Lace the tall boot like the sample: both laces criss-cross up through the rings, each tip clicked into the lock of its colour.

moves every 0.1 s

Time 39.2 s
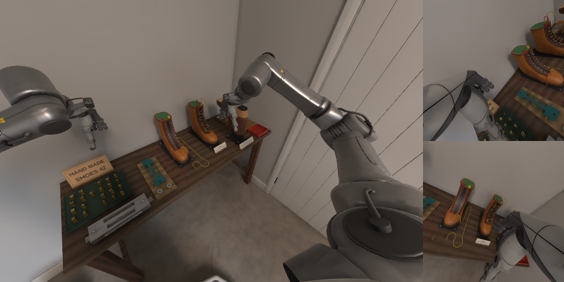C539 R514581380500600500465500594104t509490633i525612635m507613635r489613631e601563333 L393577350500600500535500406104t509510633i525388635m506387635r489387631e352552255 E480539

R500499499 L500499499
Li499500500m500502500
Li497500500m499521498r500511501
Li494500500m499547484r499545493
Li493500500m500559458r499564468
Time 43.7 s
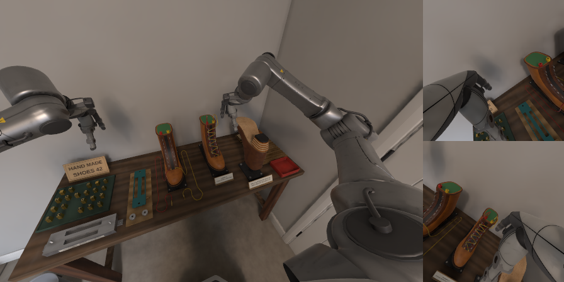C539 R514581380500600500465500594074t509490633i516612634m507547580r490543571e600563333 L393577350500600500535500406073t509510633i516388634m507453580r490457572e351552255 E480539

hold
hold
hold
E512502
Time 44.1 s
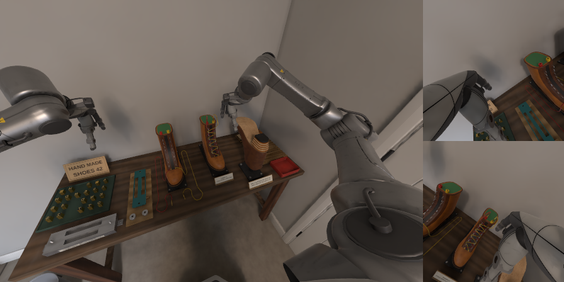C539 R514581380500600500465500594074t509490633i516612634m507547580r490543571e601563333 L393577350500600500535500406073t509510633i516388634m507453580r490457572e352552255 E480539

E536505
E563509
E577510
E568509
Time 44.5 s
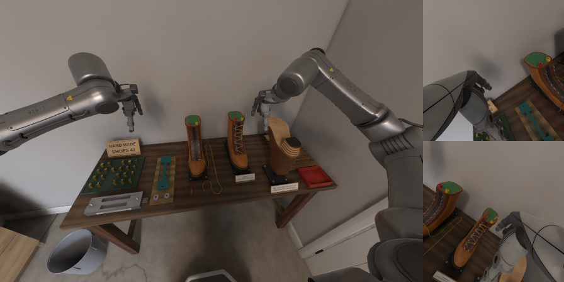C541 R552580371500600500489500599074t509490633i516612634m507547580r490543571e624562304 L427576372500600500511500401073t509510633i516388634m507453580r490457572e363551290 E494541

hold
hold
hold
hold
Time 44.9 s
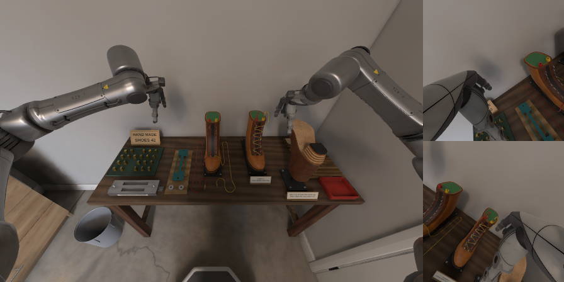C542 R567580365500600500500500600074t509490633i516612634m507547580r490543571e632562291 L442576379500600500500500400073t509510633i516388634m507453580r490457572e371551304 E500542

hold
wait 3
R500501499 L500501499
R500507499e498509502 L500507499e502509502
R500516499e498518502 L500516499e501518501
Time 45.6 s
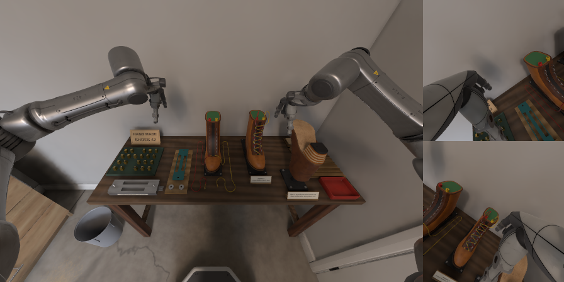C542 R567581365500600500500500600074t509490633i516612634m507547580r490543571e632561291 L442576379500600500500500400073t509510633i516388634m507453580r490457572e371550304 E500542

R499523499e499523501 L499523499e501524501
R499524499e499523501 L499524499e501524501
R500523499e499523501 L500523499e501523501
R500518498e498522502 L500518498e502521502
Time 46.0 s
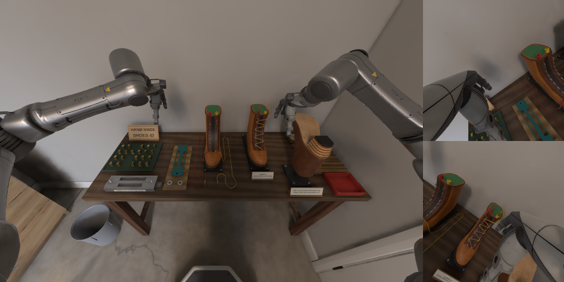C542 R567582365500600500500500600074t509490633i516612634m507547580r490543571e632561290 L442577379500600500500500400073t509510633i516388634m507453580r490457572e371550304 E500542

R500509498e498515503 L499509498e502515502
hold
hold
hold
